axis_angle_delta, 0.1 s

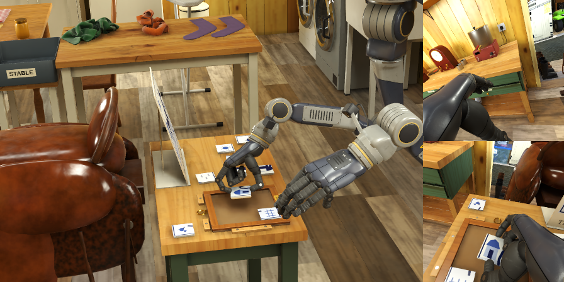R 472 -249 48, 14 47 -87, 92 -40 -6, 30, tips 17 17 107, 16 78 108, 6 45 63, -10 43 56, -22 42 51. L 511 150 235, 30 -26 -92, -95 -13 -28, 96, tips 15 12 123, 21 -106 124, 4 -106 125, -13 -107 122, -28 -104 102. Base. Camera 1104 1203 931, -33 -85 -42, -93 38 -4

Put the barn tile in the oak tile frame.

right position: 0.3 2.8 -1.0; rotation: 0.04 0.08 1.00 6.5; gripper: 1.4; thumb: 0.0 0.7 -0.2; index: 0.1 -0.8 -0.2; middle: 0.0 -0.1 0.1; ring: 0.0 -0.1 0.0; little: 0.0 0.0 0.0
left rotation: -0.94 0.33 -0.02 0.1
base: 0.0 0.0 0.0
